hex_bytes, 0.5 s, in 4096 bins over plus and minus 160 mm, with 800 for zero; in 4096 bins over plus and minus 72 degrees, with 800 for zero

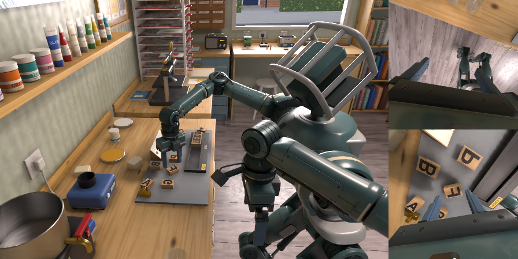R -106 655 934, -1 100 -1, 82 1 58, 58. L 123 478 456, 0 100 0, 0 0 100, 110. Base. Camera 721, -1 48 88, 100 2 0

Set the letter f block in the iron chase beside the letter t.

8057F69557F28017F1B3B800800800800800800000800800800
